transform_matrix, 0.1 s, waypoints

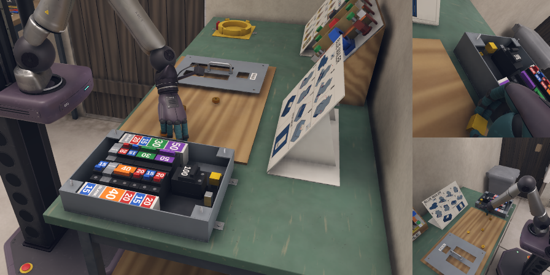R 526 -44 31, 0 -1 -100, 52 -85 1, 22, tips 16 31 122, 23 69 125, 6 68 123, -9 40 64, -21 39 57. Base. Camera 844 -920 672, -21 80 -56, 96 26 1
matrix: 0.853 0.523 0.001 0.526 0.523 -0.853 -0.011 -0.044 -0.005 0.010 -1.000 0.031; gripper: 0.022; thumb: 0.016 0.031 0.122; index: 0.023 0.069 0.125; middle: 0.006 0.068 0.123; ring: -0.009 0.040 0.064; little: -0.021 0.039 0.057
base: 0.000 0.000 0.000

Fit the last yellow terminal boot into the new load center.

matrix: 0.856 0.517 -0.003 0.525 0.517 -0.856 -0.005 -0.046 -0.005 0.003 -1.000 0.028; gripper: 0.043; thumb: 0.015 0.016 0.125; index: 0.024 0.076 0.126; middle: 0.006 0.077 0.126; ring: -0.009 0.040 0.065; little: -0.021 0.039 0.059
